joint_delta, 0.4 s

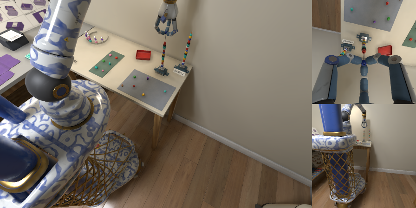R joints 6 38 -14 71 9 71 -91, 596 -136 1044, 0 0 -100, 32 95 0, 12, tips 0 -15 132, 12 6 132, -12 7 132. Torso joints 560. Base. Camera -58 -402 1479, 50 21 -84, 47 -88 6

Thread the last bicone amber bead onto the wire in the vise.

R500497500493499510501508t500497499i503502500m497501499 B500500500
